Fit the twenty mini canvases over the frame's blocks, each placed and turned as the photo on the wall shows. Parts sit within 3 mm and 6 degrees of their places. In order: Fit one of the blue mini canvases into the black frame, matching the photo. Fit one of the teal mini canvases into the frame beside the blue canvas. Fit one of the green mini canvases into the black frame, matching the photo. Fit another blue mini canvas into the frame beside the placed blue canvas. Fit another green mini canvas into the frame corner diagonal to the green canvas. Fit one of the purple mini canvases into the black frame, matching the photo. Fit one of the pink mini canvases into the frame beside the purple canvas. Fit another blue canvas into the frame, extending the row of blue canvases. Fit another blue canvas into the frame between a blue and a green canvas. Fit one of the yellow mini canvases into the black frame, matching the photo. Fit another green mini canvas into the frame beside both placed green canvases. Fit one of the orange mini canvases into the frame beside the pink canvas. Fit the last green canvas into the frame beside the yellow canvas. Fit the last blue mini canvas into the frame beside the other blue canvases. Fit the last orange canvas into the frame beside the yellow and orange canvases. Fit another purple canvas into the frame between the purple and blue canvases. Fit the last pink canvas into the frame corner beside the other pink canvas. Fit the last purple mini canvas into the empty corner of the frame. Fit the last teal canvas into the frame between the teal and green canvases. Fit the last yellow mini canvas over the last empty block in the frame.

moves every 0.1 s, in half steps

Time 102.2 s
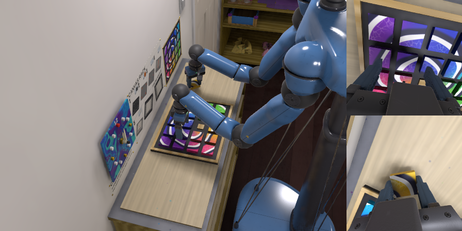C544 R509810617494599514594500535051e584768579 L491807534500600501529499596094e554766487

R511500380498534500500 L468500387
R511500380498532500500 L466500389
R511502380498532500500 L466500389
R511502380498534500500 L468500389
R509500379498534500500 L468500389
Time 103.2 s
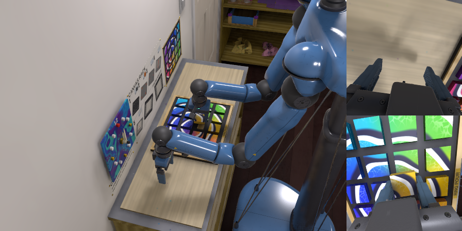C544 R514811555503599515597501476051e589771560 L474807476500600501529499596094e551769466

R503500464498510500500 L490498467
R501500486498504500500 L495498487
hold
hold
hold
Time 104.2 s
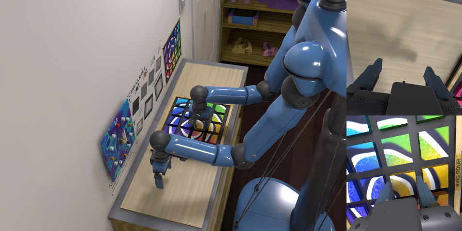C544 R514815550504599513596500471051e589771559 L473807471500600500529500596094e550768465

R500510500500500500510
R500504500500500500506
hold
hold
R500498500 L500500500
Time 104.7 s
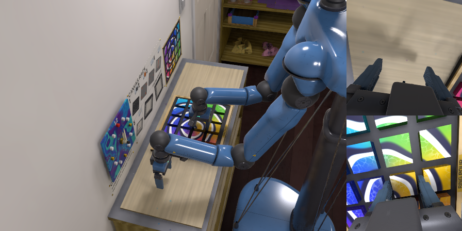C544 R514817550504599513596500471057e589771559 L473807471500600500529500596094e550768465

R500490500
R500482500
R500476500
R501472504500500500538
R503470527500500502500
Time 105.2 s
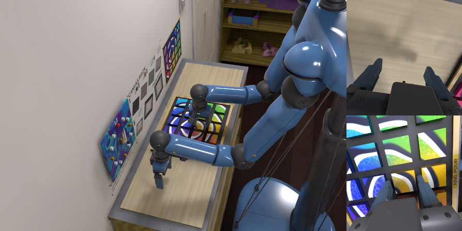C544 R514812550504599513596500471057e588771559 L473807471500600500529500596094e550768465

R505474556497500504500
R508482589495500503500
R511488615495500503500
R513494625496500499500
R513498625496500497500
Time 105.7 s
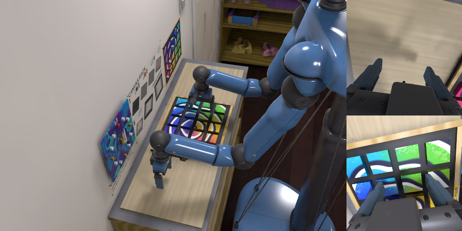C544 R517807575502600509596501471094e592772566 L473807471500600500529500596094e550768465

R513500625496500499500
R511500625496500501500
R511500625496500501500
R511500627496500501500
R513500627496500501500
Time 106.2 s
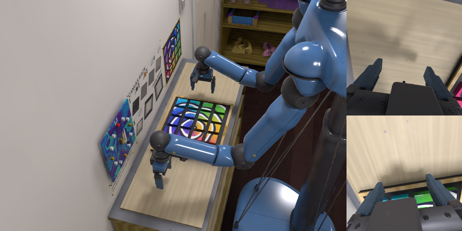C544 R520807606502600504596500471094e590771577 L473807471500600500529500596094e550768465

R511498623498500502500
R508498608498500502500
R508500589498500502500
R506500562
R503498537500500500500
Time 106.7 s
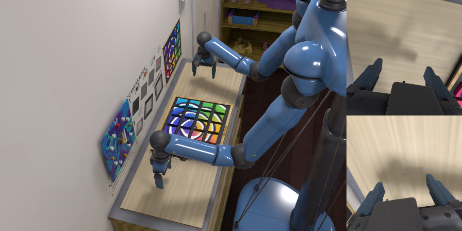C544 R523807636500600500596500471094e585766590 L472807471500600500529500596094e550768465

R501498516
R501500504
hold
hold
hold
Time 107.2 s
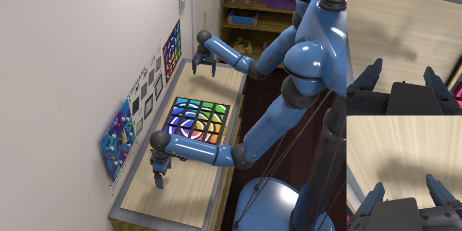C544 R523807639500600500596500471094e585766591 L473807471500600500529500596094e550768465

hold
hold
hold
hold
hold
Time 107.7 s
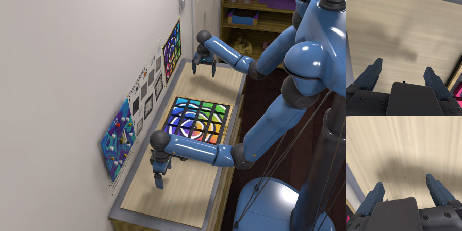C544 R523807639500600500596500471094e585766591 L473807471500600500529500596094e550768465

done
